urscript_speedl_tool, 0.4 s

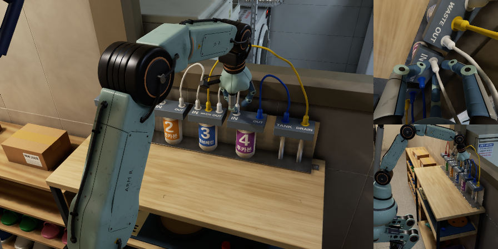R 125 533 867, 10 96 26, 33 -28 90, 28, tips 0 -22 147, 18 11 147, -19 11 147. Base. Camera 718, -3 57 82, 100 5 0

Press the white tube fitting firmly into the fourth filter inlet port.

speedl(in_tool([0.000, 0.001, 0.017, 0.01, 0.01, 0.00]), a=5)
rq_move(206)
set_thumb([0.000, 0.000, 0.000])
set_index([0.000, 0.000, 0.000])
set_middle([0.000, 0.000, 0.000])
set_base([0.000, 0.000, 0.000])
